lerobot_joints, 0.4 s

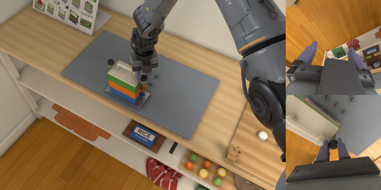R joints -9 117 -67 102 -12 15 11, 145 -675 1021, 0 0 -100, -100 6 0, 26. L joints 20 -6 -56 93 37 -113 21, 385 -76 1012, 0 0 -100, 0 -100 0, 94. Torso joints 598. Base. Camera 360 -93 1794, -20 -53 -82, -95 32 2
{"right_j1.pos": -8.5, "right_j2.pos": 116.8, "right_j3.pos": -67.3, "right_j4.pos": 101.8, "right_j5.pos": -12.2, "right_j6.pos": 14.8, "right_j7.pos": 10.6, "right_grip.pos": 28, "left_j1.pos": 19.9, "left_j2.pos": -5.7, "left_j3.pos": -56.2, "left_j4.pos": 92.5, "left_j5.pos": 37.0, "left_j6.pos": -112.7, "left_j7.pos": 20.5, "left_grip.pos": 100, "t1.pos": 598.0, "forward.pos": 0.0, "left.pos": 0.0, "turn_left.pos": 0.0}

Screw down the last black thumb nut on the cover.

{"right_j1.pos": -4.3, "right_j2.pos": 116.0, "right_j3.pos": -69.0, "right_j4.pos": 101.7, "right_j5.pos": -15.1, "right_j6.pos": 14.5, "right_j7.pos": 27.8, "right_grip.pos": 0, "left_j1.pos": 20.0, "left_j2.pos": -5.7, "left_j3.pos": -56.2, "left_j4.pos": 92.5, "left_j5.pos": 37.0, "left_j6.pos": -112.7, "left_j7.pos": 20.5, "left_grip.pos": 100, "t1.pos": 598.0, "forward.pos": 0.0, "left.pos": 0.0, "turn_left.pos": 0.0}
